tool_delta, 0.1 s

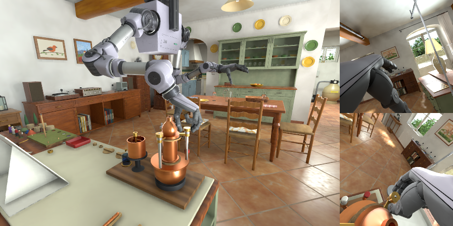R 60 208 586, -1 100 -2, 99 1 13, 30, tips 16 25 125, 22 69 125, 5 69 125, -11 40 66, -27 37 59. L 457 41 1125, 42 71 -57, -71 65 28, 96, tips 15 12 123, 26 -105 124, 5 -106 125, -16 -106 122, -40 -102 103. Base. Camera 467, 0 25 97, 100 1 0

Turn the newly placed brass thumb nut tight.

R500501498498501441498t499502500i500499500m500500500r500500500l500500500 L500500500 B500500500
